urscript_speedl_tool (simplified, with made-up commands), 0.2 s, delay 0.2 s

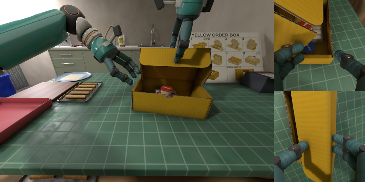R 120 35 332, -2 97 26, 20 -25 95, 43, tips 0 -30 145, 12 30 146, -12 31 146. L -16 105 331, 73 67 -14, -23 6 -97, 56, tips 0 37 146, 12 -36 146, -12 -36 147. Base. Head 0 26. Camera 220, 0 43 90, 100 0 0

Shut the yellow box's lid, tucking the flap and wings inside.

right: speedl(in_tool([0.001, -0.004, 0.007, -0.04, 0.00, 0.00]), a=5)
right: rq_move(167)
right: set_thumb([0.000, -0.005, -0.005])
right: set_index([0.000, 0.000, 0.000])
right: set_middle([0.000, 0.011, -0.001])
left: speedl(in_tool([-0.001, 0.006, 0.001, 0.00, 0.00, 0.00]), a=5)
left: rq_move(141)
left: set_thumb([0.000, 0.000, 0.000])
left: set_index([0.000, 0.000, 0.000])
left: set_middle([0.000, 0.000, 0.000])
set_base([0.000, 0.000, 0.00])
set_head([0.00, 0.00])
